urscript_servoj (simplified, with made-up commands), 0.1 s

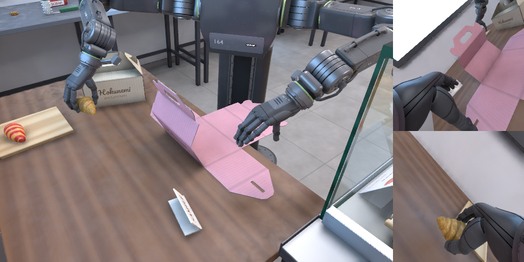R joints 112 68 -118 110 59 -68 76, 539 -356 79, 0 0 -100, 90 -44 0, 42, tips 15 12 105, 18 68 107, 3 67 105, -11 65 102, -24 74 92. L joints 101 50 -104 89 121 -40 -32, 594 153 116, 10 -17 -98, -52 83 -20, 81, tips 13 10 103, 18 -89 104, 3 -89 105, -11 -90 102, -24 -88 86. Torso joints 601. Base. Camera 1151 193 539, -76 -26 -60, -31 95 -1
right: servoj([1.9615, 1.1904, -2.0550, 1.9241, 1.0268, -1.1887, 1.3207])
right: rq_move(121)
right: set_thumb([0.015, 0.012, 0.105])
right: set_index([0.018, 0.068, 0.107])
right: set_middle([0.003, 0.067, 0.105])
right: set_ring([-0.011, 0.065, 0.102])
right: set_little([-0.024, 0.074, 0.092])
left: servoj([1.7644, 0.8693, -1.8189, 1.5542, 2.1048, -0.6985, -0.5520])
left: rq_move(0)
left: set_thumb([0.013, 0.010, 0.103])
left: set_index([0.018, -0.089, 0.104])
left: set_middle([0.003, -0.089, 0.105])
left: set_ring([-0.011, -0.090, 0.102])
left: set_little([-0.024, -0.088, 0.086])
set_torso([0.601])
set_base([0.000, 0.000, 0.0000])

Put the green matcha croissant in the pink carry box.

right: servoj([1.9571, 1.1206, -2.0422, 2.0596, 1.0105, -1.2117, 1.3932])
right: rq_move(123)
right: set_thumb([0.015, 0.013, 0.105])
right: set_little([-0.025, 0.075, 0.092])
left: set_thumb([0.013, 0.009, 0.104])
